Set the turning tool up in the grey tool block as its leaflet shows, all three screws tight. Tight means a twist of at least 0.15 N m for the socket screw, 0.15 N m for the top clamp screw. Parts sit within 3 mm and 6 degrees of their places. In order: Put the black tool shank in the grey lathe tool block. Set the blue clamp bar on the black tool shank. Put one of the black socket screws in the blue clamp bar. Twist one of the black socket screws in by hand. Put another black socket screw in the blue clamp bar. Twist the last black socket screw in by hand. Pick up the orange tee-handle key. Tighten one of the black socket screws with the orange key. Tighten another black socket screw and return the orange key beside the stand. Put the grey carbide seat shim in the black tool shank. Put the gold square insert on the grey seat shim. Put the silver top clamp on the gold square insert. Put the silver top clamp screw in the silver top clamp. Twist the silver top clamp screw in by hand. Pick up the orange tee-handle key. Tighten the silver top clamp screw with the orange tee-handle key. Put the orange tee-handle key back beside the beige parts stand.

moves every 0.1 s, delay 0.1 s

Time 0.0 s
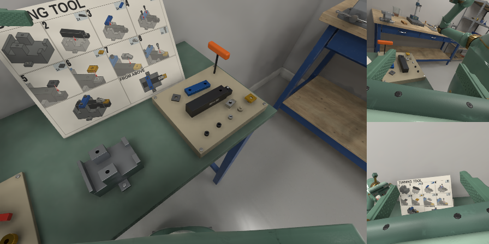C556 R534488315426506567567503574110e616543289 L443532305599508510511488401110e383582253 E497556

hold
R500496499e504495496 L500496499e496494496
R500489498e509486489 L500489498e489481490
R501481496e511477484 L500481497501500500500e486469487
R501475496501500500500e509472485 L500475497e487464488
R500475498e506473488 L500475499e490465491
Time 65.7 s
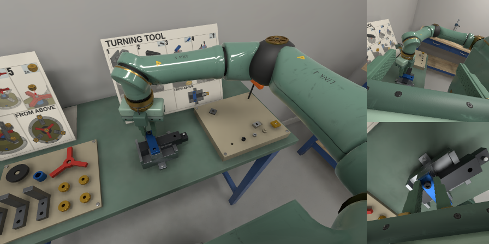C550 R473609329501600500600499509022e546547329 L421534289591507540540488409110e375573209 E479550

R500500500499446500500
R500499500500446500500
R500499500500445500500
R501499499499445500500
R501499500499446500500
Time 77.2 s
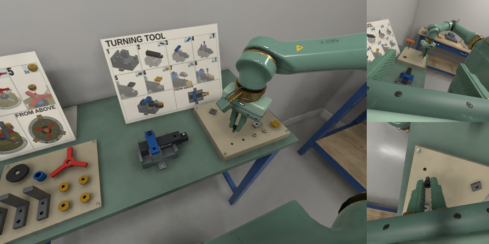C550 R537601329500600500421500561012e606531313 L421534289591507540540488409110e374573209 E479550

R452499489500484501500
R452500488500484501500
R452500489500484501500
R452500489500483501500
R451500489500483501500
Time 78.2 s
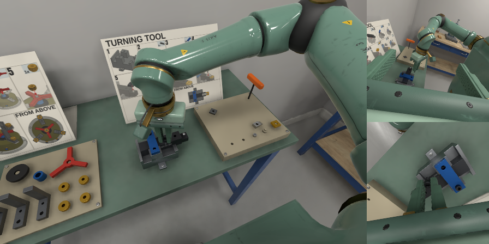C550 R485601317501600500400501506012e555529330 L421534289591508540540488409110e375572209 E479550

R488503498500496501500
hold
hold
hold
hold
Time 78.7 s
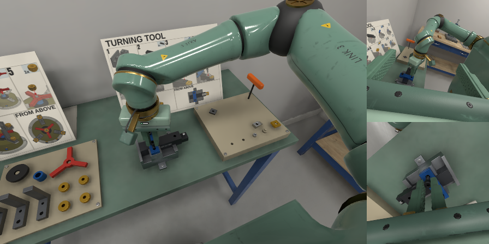C550 R479602316500600500400500498012e548530329 L421534289591507540540488409110e374572209 E479550

R500501499
R500502500
R501504500
R501504500
R500504500
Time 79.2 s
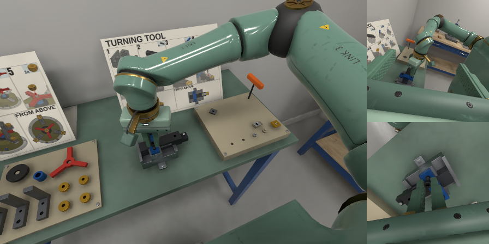C550 R479604316500600500400500498012e548531329 L421534289591507540540488409110e375572209 E479550

R500504500
R500504499501500500500
R500504499
R501504500
R501504500
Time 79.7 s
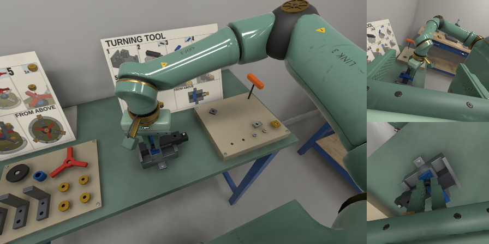C550 R479606316500600500400500498012e548532330 L421534289591507540540488409110e374573209 E479550

R500504500
R500504499
hold
R500499499
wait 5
R500500499500506500500
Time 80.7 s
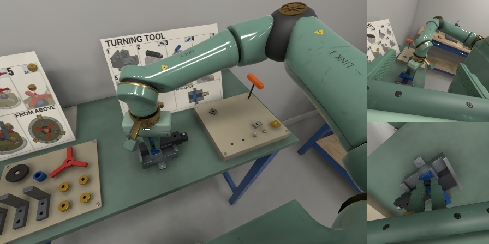C550 R479608316500600501400500498012e548533329 L421534289591507540540488409110e374572209 E479550

R500500499500525500500
R500500499500543500500
R500500499500550500500
R500500499500551500500
R500500499500552500500
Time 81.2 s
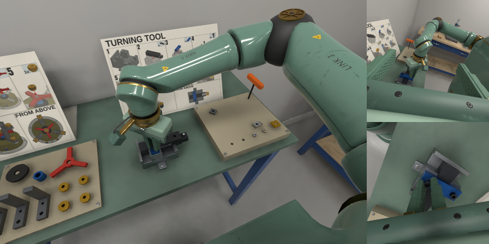C550 R479608316500600501413500549012e548536330 L421534289591507540540488409110e374572209 E479550

R500500499500551500500
R499500499500551500500
R499500499500551500500
R499500500500552500500
R499500500501551500500
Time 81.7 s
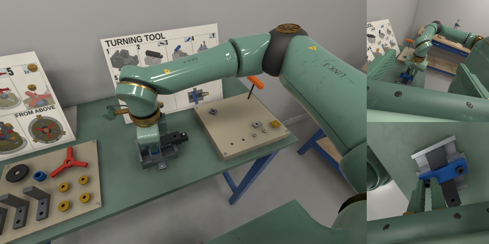C550 R479608316501600500490500600012e549542330 L420534289591508540540488409110e374572209 E479550

R499500500501551500500
R499500500501551501500
R499501500501551501500
R500501500501551500500
R500500500500552500500
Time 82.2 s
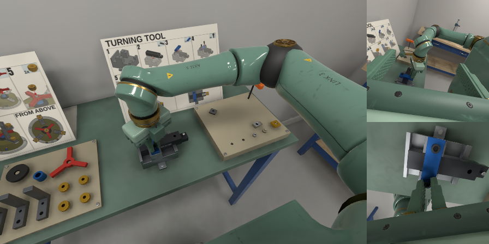C550 R479608316500600500569500572012e550549329 L421534289591507540540488409110e374572209 E479550

R500500500500551500500
R500501500501551500500
R500501500501551500500
R500501500500551500500
R500501500500551500500
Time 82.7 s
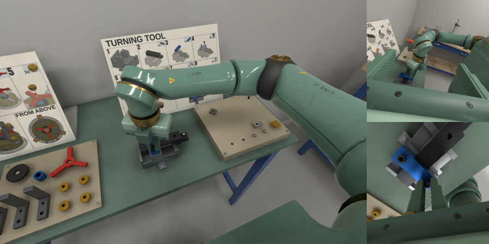C550 R479608316500600500597500475012e550556328 L421534289591507540540488409110e374572209 E479550

R500501500500550500500
R500501500500551500500
R501501500501550500500
R501501500501544500500
R501501500500525500500
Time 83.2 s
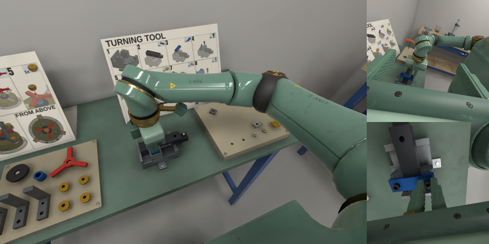C550 R479608316500600500535500406012e550564325 L421534289591507540540488409110e375573209 E479550

hold
R501501500500501500500
hold
R501500500
R501499500
R501497500
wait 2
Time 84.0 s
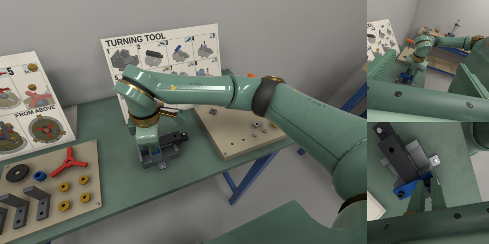C550 R479608316500600500513500401012e550566324 L421534289591507540540488409110e375573209 E479550

R501499499
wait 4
R501499499500500500500
hold
hold
hold
R501498500500475500510e502479508
R501498500499451500500
R500498500499442500500
R500499500500441500500
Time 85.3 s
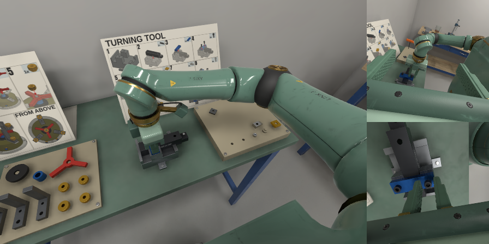C550 R479607316500600500547500412022e550560327 L421534289591507540540488409110e374572209 E479550

R501499500500442500500
R501499500499442500500
R500499500499442500500
R500499500500442501500
R500500499500442501500
